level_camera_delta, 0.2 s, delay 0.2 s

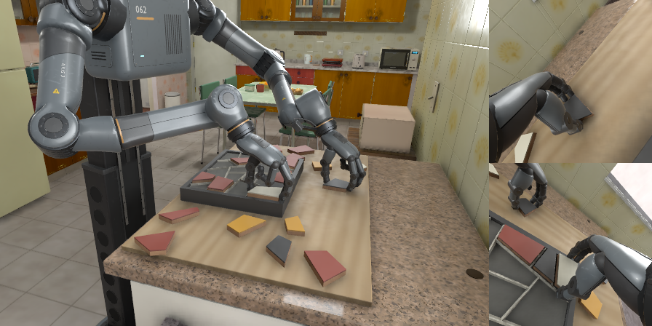R 60 350 737, 1 100 0, 90 -1 -43, 66, tips 17 4 124, 27 85 125, 6 87 125, -13 42 57. L 262 384 860, 0 100 -1, -80 1 60, 53, tips 17 -12 124, 27 -82 125, 6 -82 125, -13 -41 66. Base. Camera 414, 1 36 93, 100 -2 0

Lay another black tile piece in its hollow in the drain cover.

R500500500500500500512t500495500i501509500m500506500r500499504 L500500500500500500482t500501500i500501500m500508500r500500500 B500500500
